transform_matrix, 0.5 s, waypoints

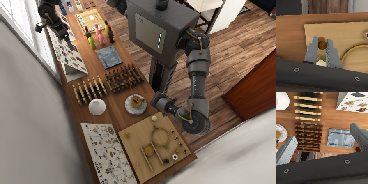R 483 -344 465, 0 0 -100, 0 -100 0, 110. L 264 305 89, -16 11 -98, 56 83 0, 17. Base. Camera 678 430 1079, -36 -33 -87, -69 72 0
right matrix: 1.000 -0.001 -0.001 0.483 -0.001 -1.000 0.000 -0.344 -0.001 0.000 -1.000 0.465; gripper: 0.110
left matrix: -0.811 0.563 -0.161 0.264 0.552 0.827 0.110 0.305 0.195 0.000 -0.981 0.089; gripper: 0.017
base: 0.000 0.000 0.000

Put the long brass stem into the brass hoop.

right matrix: 1.000 -0.001 0.000 0.483 -0.001 -1.000 0.001 -0.344 0.000 -0.001 -1.000 0.465
left matrix: -0.709 0.691 -0.143 0.308 0.676 0.723 0.143 0.182 0.202 0.004 -0.979 0.238; gripper: 0.000
